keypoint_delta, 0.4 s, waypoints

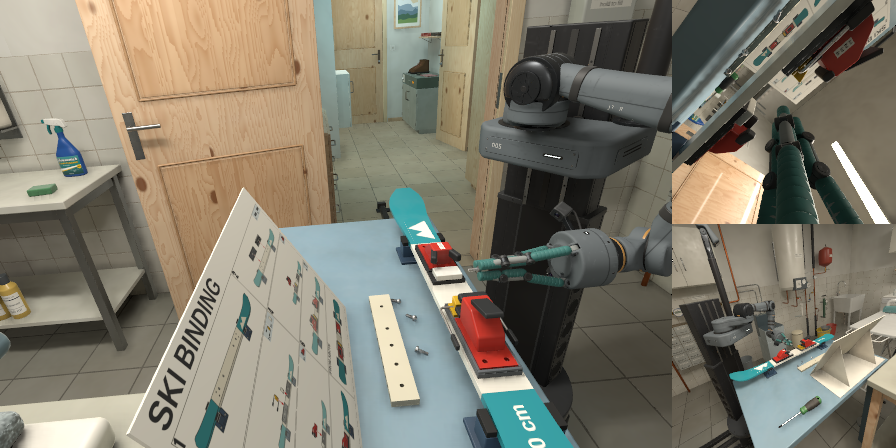R 231 373 543, -100 1 -6, 6 1 -100, 9. Base. Camera 471, -3 45 89, 100 7 0

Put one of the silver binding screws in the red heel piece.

R496407486502526491500524510 B500500500
